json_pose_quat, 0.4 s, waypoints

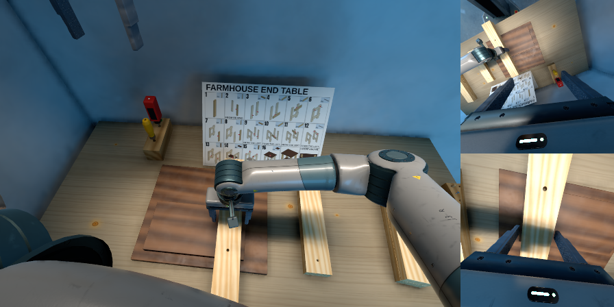R 383 114 86, 0 -1 -100, -26 97 -1, 94. L 469 400 589, 0 0 -100, 0 100 0, 128. Base. Head 19 53. Camera 125 27 802, 57 19 -80, 32 -95 0
{"right": {"position": [0.383, 0.114, 0.086], "rotation": [0.001, 0.129, -0.992, 0.003], "gripper": 0.094}, "left": {"position": [0.469, 0.400, 0.589], "rotation": [0.000, 0.000, 1.000, -0.002], "gripper": 0.128}, "base": [0.000, 0.000, 0.000], "head": [0.328, 0.923]}

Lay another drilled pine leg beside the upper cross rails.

{"right": {"position": [0.383, 0.112, 0.113], "rotation": [0.002, 0.125, -0.992, 0.003]}}
